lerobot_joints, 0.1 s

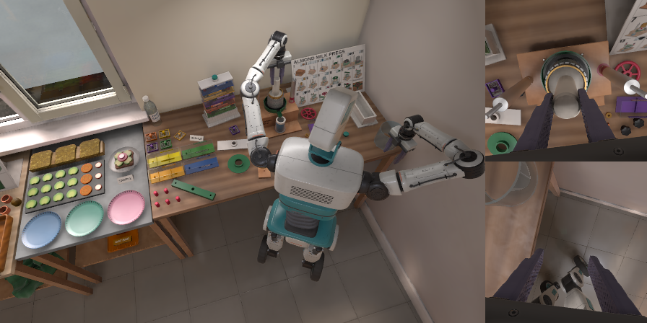R joints -25 123 19 117 -66 69 84, 383 -350 129, 0 0 -100, -75 -66 0, 70. L joints 119 29 -107 46 109 -106 -130, 580 318 295, 0 1 -100, 56 -83 0, 38. Torso joints 388. Base. Camera -622 39 1391, 50 22 -84, 32 -94 -5
{"right_j1.pos": -24.5, "right_j2.pos": 123.0, "right_j3.pos": 19.1, "right_j4.pos": 116.9, "right_j5.pos": -66.3, "right_j6.pos": 69.4, "right_j7.pos": 83.8, "right_grip.pos": 55, "left_j1.pos": 118.7, "left_j2.pos": 29.0, "left_j3.pos": -106.5, "left_j4.pos": 45.5, "left_j5.pos": 108.9, "left_j6.pos": -106.0, "left_j7.pos": -130.4, "left_grip.pos": 29, "t1.pos": 388.1, "forward.pos": 0.0, "left.pos": 0.0, "turn_left.pos": 0.0}

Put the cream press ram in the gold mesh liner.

{"right_j1.pos": -24.4, "right_j2.pos": 123.0, "right_j3.pos": 19.1, "right_j4.pos": 116.9, "right_j5.pos": -66.3, "right_j6.pos": 69.5, "right_j7.pos": 83.8, "right_grip.pos": 55, "left_j1.pos": 117.6, "left_j2.pos": 31.2, "left_j3.pos": -107.6, "left_j4.pos": 50.2, "left_j5.pos": 109.4, "left_j6.pos": -102.9, "left_j7.pos": -128.4, "left_grip.pos": 25, "t1.pos": 387.7, "forward.pos": 0.1, "left.pos": 0.1, "turn_left.pos": 0.0}
